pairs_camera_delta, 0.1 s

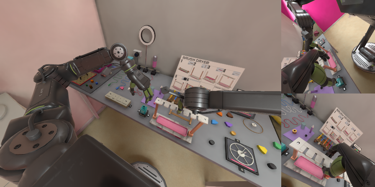R 207 80 499, -1 69 73, 49 -63 60, 36, tips 15 21 124, 24 72 125, 7 71 125, -9 40 63, -21 38 55. L -3 16 475, 0 68 73, -85 -38 36, 70, tips 15 -4 124, 24 -89 125, 7 -90 125, -10 -40 66, -22 -39 59. Base. Head 29 46. Camera 637, 0 -69 -73

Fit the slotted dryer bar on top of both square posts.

R: position x=+0 y=+2 z=+2 grip=-15 thumb thumb_x=+1 thumb_y=+13 thumb_z=-3 index index_x=-1 index_y=-5 index_z=-1 middle middle_x=+0 middle_y=-7 middle_z=-2 ring ring_x=+0 ring_y=+0 ring_z=+0 little little_x=+0 little_y=+0 little_z=+0 | L: position x=+0 y=+0 z=+0 grip=+1 thumb thumb_x=+0 thumb_y=+0 thumb_z=+0 index index_x=+0 index_y=-1 index_z=+0 middle middle_x=+0 middle_y=-1 middle_z=+0 ring ring_x=+0 ring_y=+0 ring_z=+0 little little_x=+0 little_y=+0 little_z=+0 | base forward=+0 left=+0 turn_left=+0.0
